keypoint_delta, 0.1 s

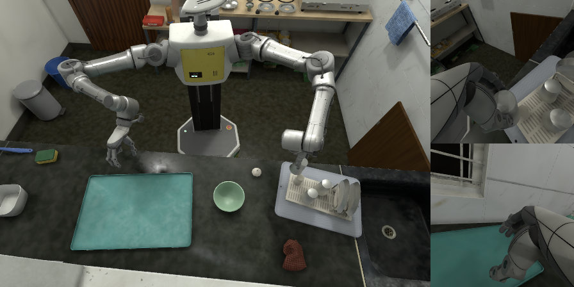R -404 915 472, 18 87 -45, -63 -25 -73, 72, tips 11 7 134, 26 94 135, 6 95 136, -11 43 71. L 382 951 471, 13 93 -33, -54 -22 -81, 44, tips 14 -20 134, 26 -79 135, 7 -81 135, -11 -47 60. Base. Camera 1137, -1 86 52, 100 1 0

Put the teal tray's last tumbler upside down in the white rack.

R495500505492501495495494496t500500500i499501500m500500500r500500500 L500500500508503511492497487t503472493i498513497m500515495r500500500 B500500500
